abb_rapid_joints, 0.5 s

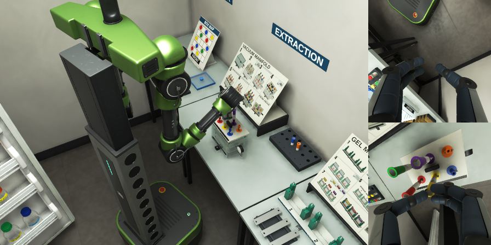R joints 17 -11 137 49 -100 127, 399 -210 1043, 12 14 -98, -55 -82 -18, 4, tips 0 -11 127, 12 10 129, -12 9 129. L joints 58 -16 128 -28 -95 -125, 201 483 946, 7 -12 -99, -50 86 -14, 22, tips 0 20 146, 12 -19 146, -12 -18 146. Torso joints 714. Base. Camera -482 -950 2148, 45 54 -71, 72 -69 -7
T_ROB_R: MoveAbsJ [17.4,-10.9,136.5,48.5,-100.4,126.8], vmax, fine, tool0;
T_ROB_R: g_MoveTo 3.7;
T_ROB_R: Set_thumb [0.0,-11.4,127.0];
T_ROB_R: Set_index [11.5,9.7,128.7];
T_ROB_R: Set_middle [-11.5,9.1,128.8];
T_ROB_L: MoveAbsJ [58.1,-15.6,127.5,-28.1,-94.8,-124.6], vmax, fine, tool0;
T_ROB_L: g_MoveTo 22.2;
T_ROB_L: Set_thumb [0.0,20.4,145.8];
T_ROB_L: Set_index [11.5,-19.2,146.2];
T_ROB_L: Set_middle [-11.5,-18.5,146.4];
Set_torso [713.5];
Set_base [0.0,0.0,0.0];

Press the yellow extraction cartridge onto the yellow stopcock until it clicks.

T_ROB_R: MoveAbsJ [17.3,-10.8,135.9,48.1,-100.6,126.9], vmax, fine, tool0;
T_ROB_R: g_MoveTo 0.4;
T_ROB_R: Set_thumb [0.0,11.9,109.5];
T_ROB_R: Set_index [11.5,-9.6,116.9];
T_ROB_R: Set_middle [-11.5,-9.7,117.8];
T_ROB_L: MoveAbsJ [58.0,-15.6,127.8,-28.2,-95.2,-124.7], vmax, fine, tool0;
T_ROB_L: g_MoveTo 22.3;
T_ROB_L: Set_index [11.5,-19.3,146.1];
T_ROB_L: Set_middle [-11.5,-18.9,146.0];
Set_torso [711.8];
